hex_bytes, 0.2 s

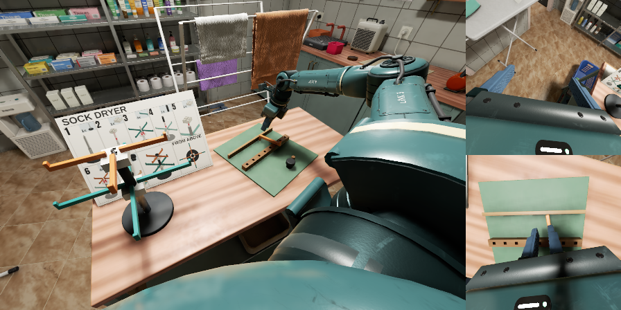R 134 450 644, -21 96 16, 58 -1 81, 19. L -560 226 -138, -62 63 46, 59 0 81, 110. Base. Head -43 44. Camera 554, 0 69 72, 100 0 0

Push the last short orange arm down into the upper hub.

7DD8668887F17CE851D3E800800800800800800000800800800800800
